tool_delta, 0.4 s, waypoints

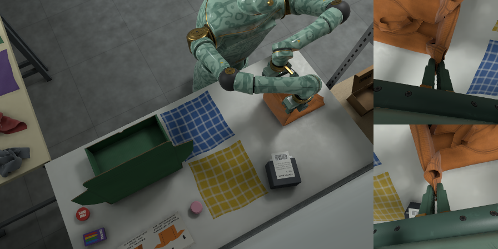R 382 1238 553, -8 100 -2, 89 8 45, 6. L 322 1238 679, 0 99 -15, -89 -7 -45, 6. Base. Camera 2210, -4 93 37, 100 5 0

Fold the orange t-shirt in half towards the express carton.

R499466502500500501501 L500534502500500500501 B500529500
